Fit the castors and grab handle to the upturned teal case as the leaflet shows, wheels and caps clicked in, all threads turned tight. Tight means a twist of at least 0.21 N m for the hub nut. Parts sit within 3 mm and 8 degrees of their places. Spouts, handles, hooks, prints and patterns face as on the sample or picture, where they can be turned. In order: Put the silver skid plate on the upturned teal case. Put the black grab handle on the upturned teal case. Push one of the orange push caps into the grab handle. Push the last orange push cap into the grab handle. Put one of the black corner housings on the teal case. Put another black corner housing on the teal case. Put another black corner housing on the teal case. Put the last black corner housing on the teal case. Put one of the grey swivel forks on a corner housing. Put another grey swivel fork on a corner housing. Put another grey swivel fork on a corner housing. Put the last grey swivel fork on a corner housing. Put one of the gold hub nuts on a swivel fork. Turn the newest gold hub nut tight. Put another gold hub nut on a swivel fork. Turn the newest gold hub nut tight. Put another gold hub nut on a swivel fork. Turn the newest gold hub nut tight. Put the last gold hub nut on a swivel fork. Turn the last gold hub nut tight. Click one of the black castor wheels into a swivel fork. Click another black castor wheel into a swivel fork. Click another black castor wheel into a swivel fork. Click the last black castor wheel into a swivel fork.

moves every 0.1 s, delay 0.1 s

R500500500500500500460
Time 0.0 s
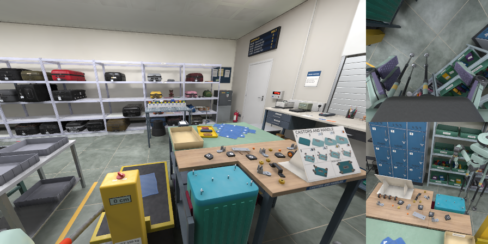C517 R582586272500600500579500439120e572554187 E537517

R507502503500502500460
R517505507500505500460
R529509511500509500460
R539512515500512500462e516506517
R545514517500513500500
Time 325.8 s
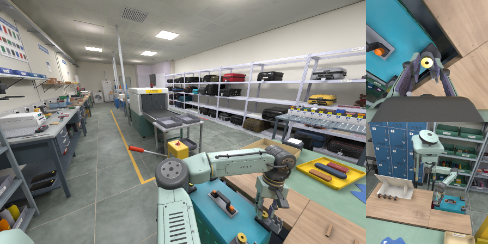C517 R580624342500600500598500482033e492570327 E537517

E420512
E391516
E366520
E346523
E332525
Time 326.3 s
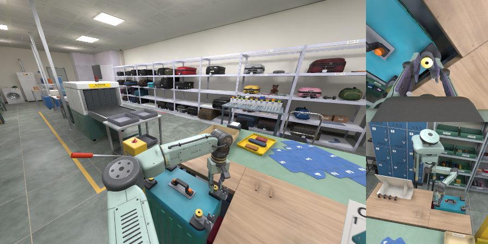C520 R528622365500600500597500523033e453569316 E514520

E328525
E331524
E342523
E360521
E383517
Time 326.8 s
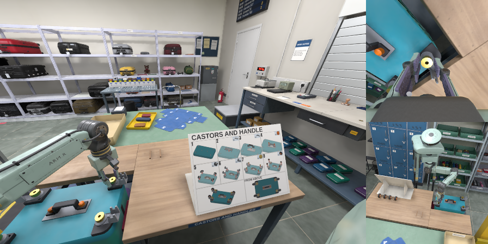C527 R421620345500600500552500585033e403566256 E468527

E413513
E446508
hold
hold
hold
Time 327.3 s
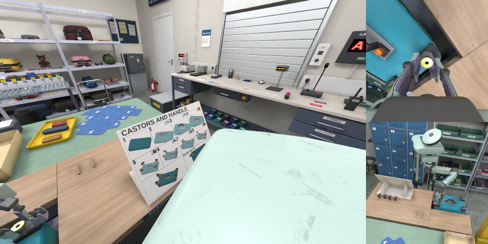C531 R372618289500600500501500600033e401564204 E438531

hold
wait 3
E510501
E532502
E562504
E595506
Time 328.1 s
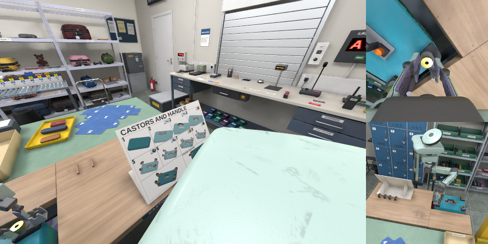C531 R374618292500600500504500600033e401564206 E439532

E624508
E647509
E663510
E667511
E664511
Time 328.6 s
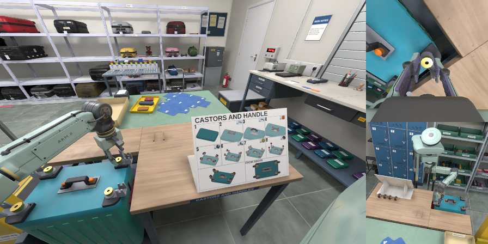C533 R424617347500600500554500584033e404563259 E470534

E652510
E630508
E603506
E570504
hold
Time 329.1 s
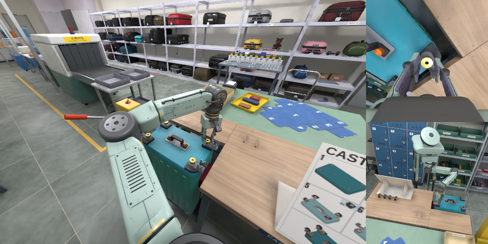C536 R539616363500600500599500515033e460562320 E518537

hold
hold
hold
hold
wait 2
R500487500e501491498
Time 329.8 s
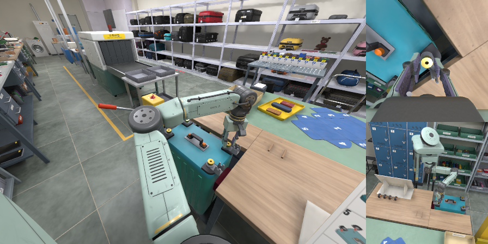C537 R557615356500600500600500502033e472562324 E526537

R498475498500502500497e500486496
R489471492500508500500e492486492
R479478485500514500500
R473487482500518500500
R473495481499519500500
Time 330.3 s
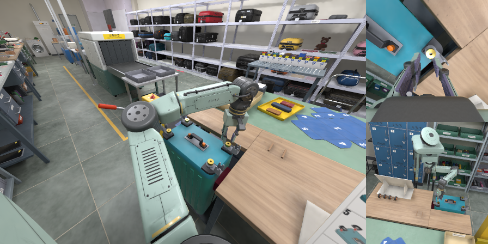C537 R552606353500600501600500491030e469557321 E526537

R473500481499520501500
R473501481499520501500e474505485
R473500481499519500500
R473500480499519500500
R473500480500519500500e474497477
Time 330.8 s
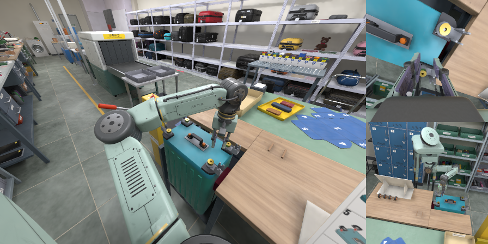C537 R538605343500600500591500458030e455561314 E526537

R473500481500519501500e475492475
R472499481500520501500e476498476
R472500481499520500500e477500475
R473501481499519500500e477496471
R474500481499519500500e478501473
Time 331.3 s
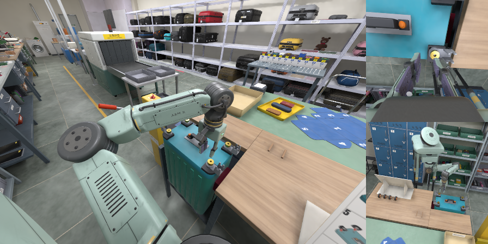C537 R524605333500600500571500429030e441561301 E526537

R473500480499519500500e479504472
R472500481500519500500e479500467
R473500481500519501500e481501468
R473500481500520501500e482500466
R473501481499520500500e483501464
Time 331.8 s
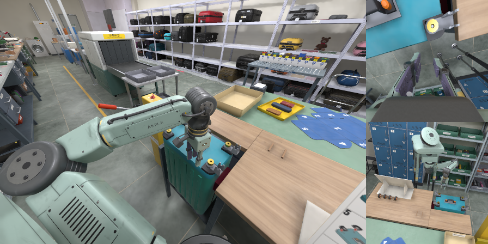C537 R510604324500600501543501410030e430561285 E526537

R474502482499518500500e485498462
R479504484499515500500e489496466
R485504489500511501500e493497476
R492503494500506501500
hold
